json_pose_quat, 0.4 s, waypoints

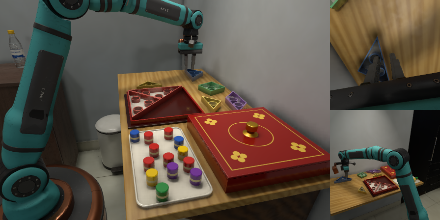R 721 446 64, 0 0 -100, -100 -7 0, 23. Camera 499 -579 366, 8 88 -46, 100 -10 0
{"arm": {"position": [0.721, 0.446, 0.064], "rotation": [0.002, 0.732, -0.682, 0.000], "gripper": 0.023}}

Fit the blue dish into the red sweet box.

{"arm": {"position": [0.732, 0.460, 0.060], "rotation": [0.002, 0.729, -0.684, 0.000]}}
